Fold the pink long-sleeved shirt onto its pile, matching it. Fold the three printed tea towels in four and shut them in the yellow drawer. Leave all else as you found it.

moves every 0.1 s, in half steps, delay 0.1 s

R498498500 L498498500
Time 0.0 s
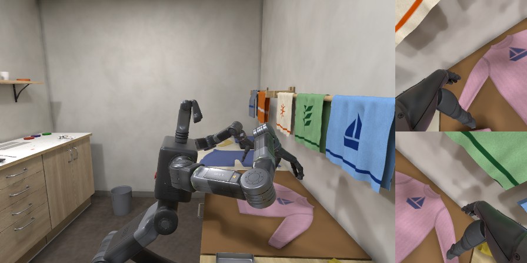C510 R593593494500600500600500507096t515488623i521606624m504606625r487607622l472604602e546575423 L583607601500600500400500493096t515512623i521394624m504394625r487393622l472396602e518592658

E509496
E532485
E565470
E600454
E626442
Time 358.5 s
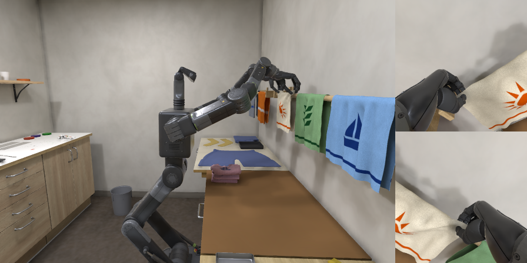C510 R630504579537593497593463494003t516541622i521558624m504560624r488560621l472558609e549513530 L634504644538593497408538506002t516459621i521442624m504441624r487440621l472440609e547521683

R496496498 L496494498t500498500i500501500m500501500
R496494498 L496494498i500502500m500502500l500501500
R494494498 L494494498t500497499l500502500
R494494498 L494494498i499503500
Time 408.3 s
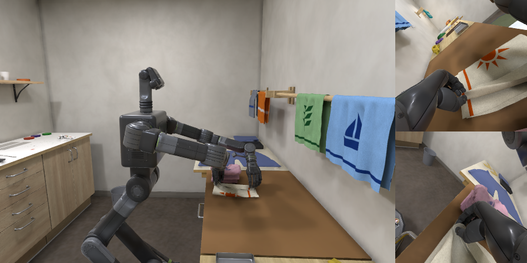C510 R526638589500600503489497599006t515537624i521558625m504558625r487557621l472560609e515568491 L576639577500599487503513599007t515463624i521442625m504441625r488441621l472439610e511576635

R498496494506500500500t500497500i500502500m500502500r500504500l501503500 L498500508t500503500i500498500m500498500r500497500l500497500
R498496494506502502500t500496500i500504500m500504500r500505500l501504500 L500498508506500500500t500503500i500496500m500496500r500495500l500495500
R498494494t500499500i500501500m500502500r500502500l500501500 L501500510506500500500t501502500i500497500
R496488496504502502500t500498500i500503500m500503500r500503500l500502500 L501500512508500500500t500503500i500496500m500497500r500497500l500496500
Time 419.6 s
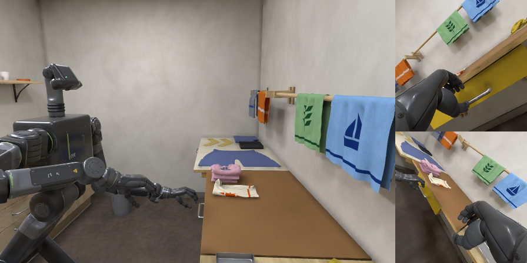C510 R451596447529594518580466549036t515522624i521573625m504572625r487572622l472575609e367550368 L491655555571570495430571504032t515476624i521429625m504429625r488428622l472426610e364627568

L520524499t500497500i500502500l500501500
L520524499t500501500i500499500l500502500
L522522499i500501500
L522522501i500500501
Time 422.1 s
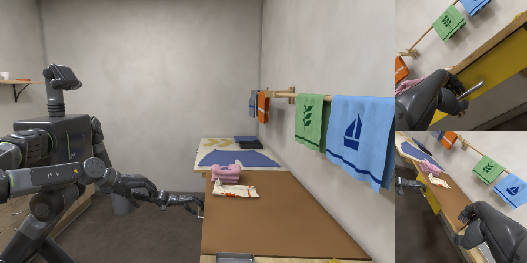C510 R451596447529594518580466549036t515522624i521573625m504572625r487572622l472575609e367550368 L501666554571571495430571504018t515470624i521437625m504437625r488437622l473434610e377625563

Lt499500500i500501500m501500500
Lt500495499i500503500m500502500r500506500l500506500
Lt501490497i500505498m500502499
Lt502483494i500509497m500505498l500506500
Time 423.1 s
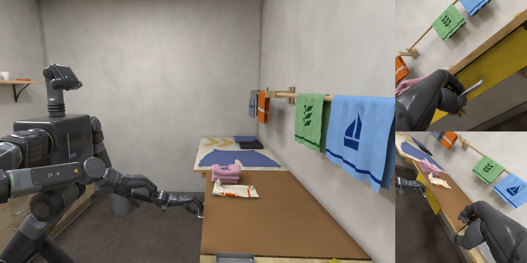C510 R451596447529594518580466549036t515522624i521573625m504572625r487572622l472575609e367550368 L501666554571571495429571504004t515464623i521445624m504444624r487444622l472443610e377625563

Lt502484494r500504498
Lm500502499
Lt502483494r501503499l500501500
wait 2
L494496502
L490496503
L484496503
L478496503
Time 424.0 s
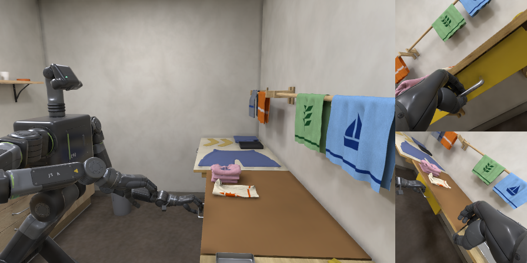C510 R451596447529594518580466549036t515522624i521573625m504572625r487572622l472575609e367550368 L501666554571571495430571505004t515463623i521445624m504444624r488444622l472444610e376626563

L476494501
L476494501
L476496503
L476496503
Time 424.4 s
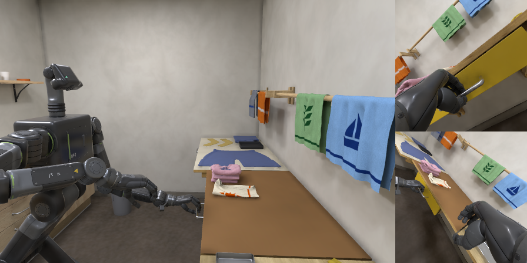C510 R451596447529594518580466549036t515522624i521573625m504572625r487572622l472575609e367550368 L497666554571571495430571505004t515463623i521445624m504444624r488444622l472444610e373626563

L478496503
L482496501t501484494
hold
L492496500
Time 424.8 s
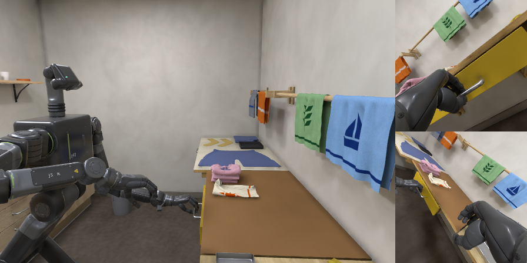C510 R451596447529594518580466549036t515522624i521573625m504572625r487572622l472575609e367550368 L494666555571571495430571505004t515463623i521445624m504444624r488444622l472444610e370627564

hold
hold
L488496503
L480496503
L470496504i500507497m500503499
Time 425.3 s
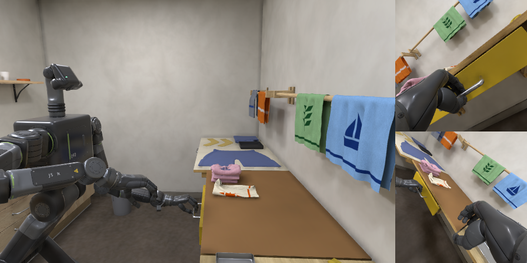C510 R451596447529594518580466549036t515522624i521573625m504572625r487572622l472575609e367550368 L494666555571571495430571505004t515463623i521445624m504444624r488444622l472444610e369627564

L464496504
L456496504
L452496504i499506498
L450496505
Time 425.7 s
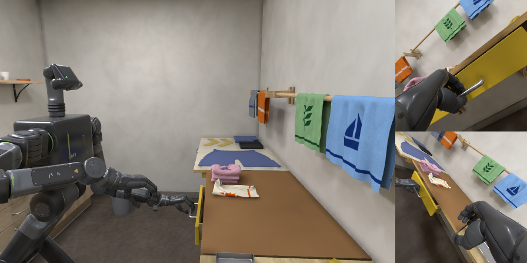C510 R451596447529594518580466549036t515522624i521573625m504572625r487572622l472575609e367550368 L488666555571571495430571505003t515463623i521445624m504444624r488444622l472444610e363628564

L450496505
L450498505
L450498505i500507497
L450498505
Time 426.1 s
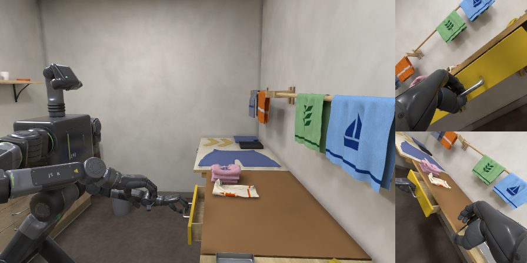C510 R451596447529594518580466549036t515522624i521573625m504572625r487572622l472575609e367550368 L480666556571571495430571505004t515463623i521445624m504444624r488444622l472444610e355628565

L450498505
L450498505
L452498504
L452498504
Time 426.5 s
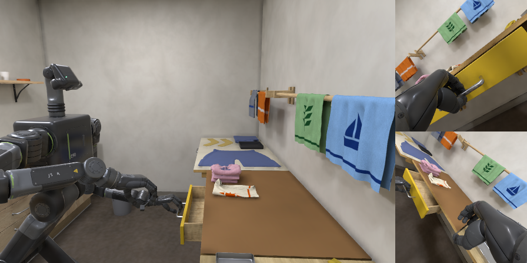C510 R451596447529594518580466549036t515522624i521573625m504572625r487572622l472575609e367550368 L471666556571570495430571505003t515463623i521445624m504444624r488444622l472444610e346627565

L452498504
L452498504
L452500502
L456500502
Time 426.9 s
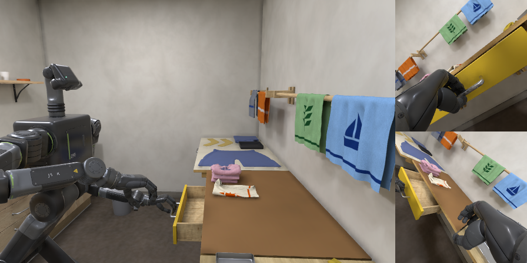C510 R451596447529594518580466549036t515522624i521573625m504572625r487572622l472575609e367550368 L462666557571570495430571505003t515463623i521445624m504444624r488444622l472444610e338626565

L460500504
L468500504i499508497m501504498l500501499
L476500501
L484500501
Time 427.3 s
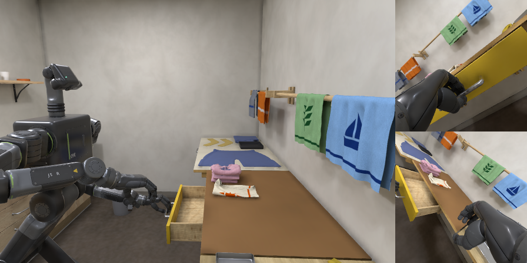C510 R451596447529594518580466549036t515522624i521573625m504572625r487572622l472575609e367550368 L455666557571570495430571505003t515463623i521445624m504444624r488444622l472444610e332624565

hold
hold
hold
L492500500
L486500503
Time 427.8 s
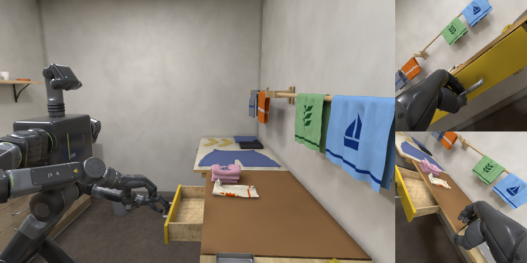C510 R451596447529594518580466549036t515522624i521573625m504572625r487572622l472575609e367550368 L453666557571570495430571505003t515463623i520445624m504444624r488444622l472445609e330624565

L480500503
L478500501
L480500501
L480500501
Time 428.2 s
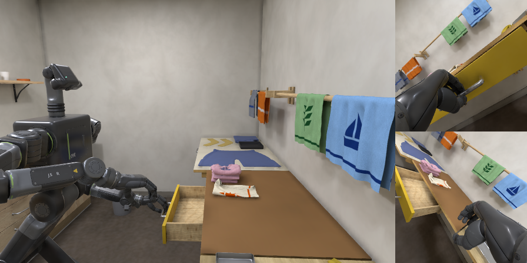C510 R451596447529594518580466549036t515522624i521573625m504572625r487572622l472575609e367550368 L451666558571570495430571505003t515463623i520445624m504444624r488444622l472445609e328623565

L480500501
L480500501
L480500501
L480500501
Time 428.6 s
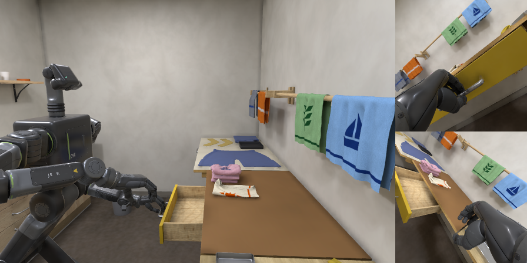C510 R451596447529594518580466549036t515522624i521573625m504572625r487572622l472575609e367550368 L447666558571570496430571505003t515463623i520445624m504444624r488444622l472445609e325622565

L486500501
hold
hold
hold
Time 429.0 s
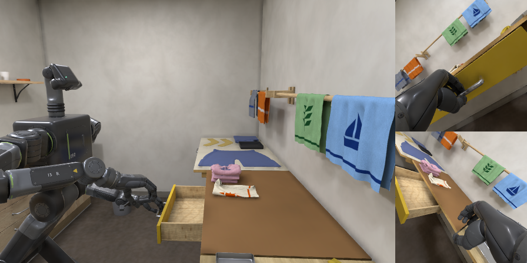C510 R451596447529594518580466549036t515522624i521573625m504572625r487572622l472575609e367550368 L445666558571570496430571505003t515463623i520445624m504444624r488444622l472445609e323621564

L492500500t502484494m500504498l500499501
L484500501
L480500501
L478500501r500504498l501502500
L480500501
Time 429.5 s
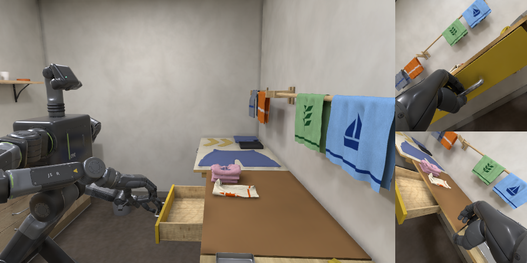C510 R451596447529594518580466549036t515522624i521573625m504572625r487572622l472575609e367550368 L442666558571570496430571505003t515462623i520445624m504444624r488444622l472444610e321620564

L480500501
L480500501
L480500501
L480500501
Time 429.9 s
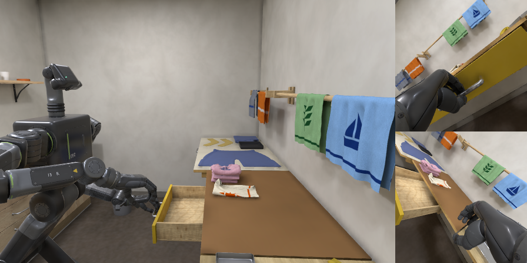C510 R451596447529594518580466549036t515522624i521573625m504572625r487572622l472575609e367550368 L439666558571570496430571505003t515463623i520445624m504444624r487444622l472445610e318619564

L482500501
L486500501
Lm500505498l500500499
hold
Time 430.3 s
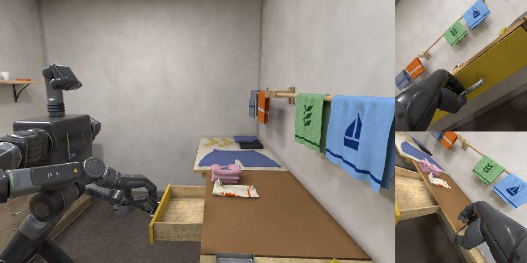C510 R451596447529594518580466549036t515522624i521573625m504572625r487572622l472575609e367550368 L436666559571570496430571505003t515463623i520445624m504444624r487444622l472445610e316617564

hold
L492500500
L486500501
L482500501
L482500501
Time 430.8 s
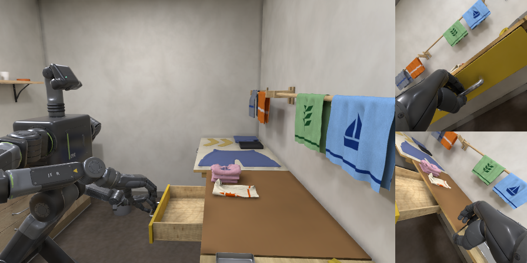C510 R451596447529594518580466549036t515522624i521573625m504572625r487572622l472575609e367550368 L435666559571570495430571505002t515462623i520445624m504445624r487444622l472444609e315617564

L482500501
L482500501
L486500501
Lt503484495i500509497l499499500
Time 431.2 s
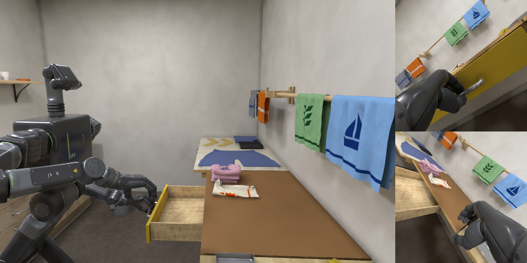C510 R451596447529594518580466549036t515522624i521573625m504572625r487572622l472575609e367550368 L432666559571570495430571505002t515462623i520445624m504445624r487444622l472444609e313615563

hold
Ll501501500
L500500500
L496500500
L490500501
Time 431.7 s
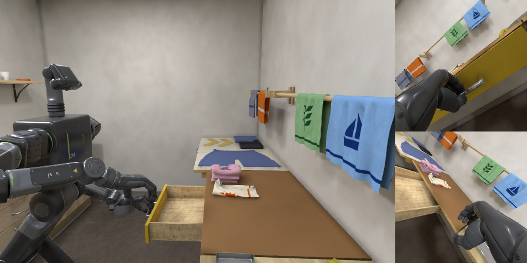C510 R451596447529594518580466549036t515522624i521573625m504572625r487572622l472575609e367550368 L431666559571570496430571505002t515462624i521446624m504445624r487444622l473445609e312615563

L484500501
L480500501
L480500501
L480500501
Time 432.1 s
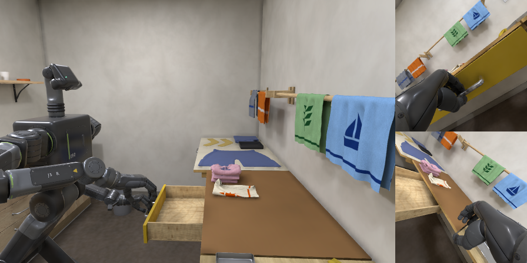C510 R451596447529594518580466549036t515522624i521573625m504572625r487572622l472575609e367550368 L428666559571570496430571505002t516462624i521446624m504445624r487444622l473445609e310614563

L484500501t502484494l499500500
hold
hold
hold
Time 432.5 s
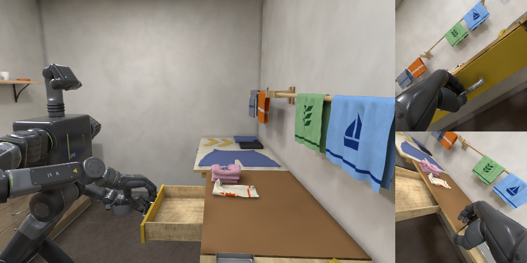C510 R451596447529594518580466549036t515522624i521573625m504572625r487572622l472575609e367550368 L426666559571570496430571505003t515463623i521445624m504445624r488444622l472445609e308612563

Lt502488495i499506497m500504498r501502499l500501500
Lt501496498i500502499m500501499r500501500l500501500
Lt500501500i500499500m500499500r500499500l500499500
Lt500501500i500499500m500498500r500499500l500498500
Li500499500m500499500
Lt500501500i500499500m500499500r500499500l500498500
Lt500504500i500496500m500496500r500495500l500495500
Li500496500l500496500
Ll500497500
Li500497500m500498500r500497500l500494500
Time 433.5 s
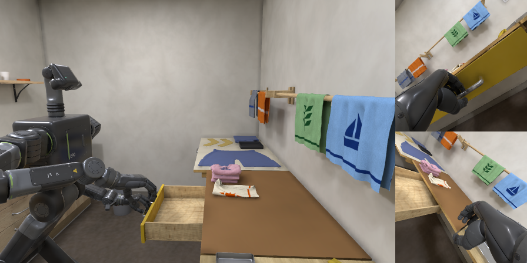C510 R451596447529594518580466549036t515522624i521573625m504572625r487572622l472575609e367550368 L426666559571570495430571504012t515467624i521441625m504440624r487439622l472439609e308612563

Lt500503501i500496501m500496501r500496500l500493500
Lt500504501i500495501m500495501r500496500l500493500
hold
Lt500502500
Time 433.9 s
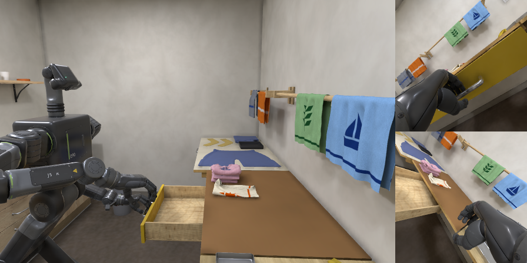C510 R451596447529594518580466549036t515522624i521573625m504572625r487572622l472575609e367550368 L426666559571570496430571504020t515471624i521436625m504436625r487434622l472432609e308612563

Li500499500
Lt500501500
Lt500502500i500498500m500498500r500498499l500498500
Lt500504500i500497500m500497500r500497499l500497500
Li500497500m500497500r500497500
hold
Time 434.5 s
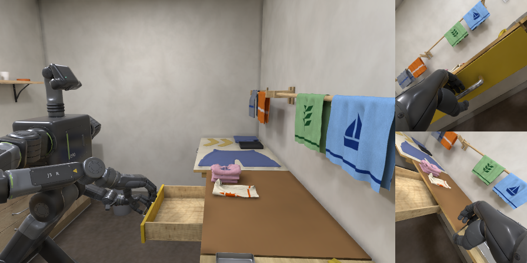C510 R451596447529594518580466549036t515522624i521573625m504572625r487572622l472575609e367550368 L426666559571570496430571504028t515475624i521432626m504432625r487431621l472429609e308612563

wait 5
L504500500
hold
hold
hold
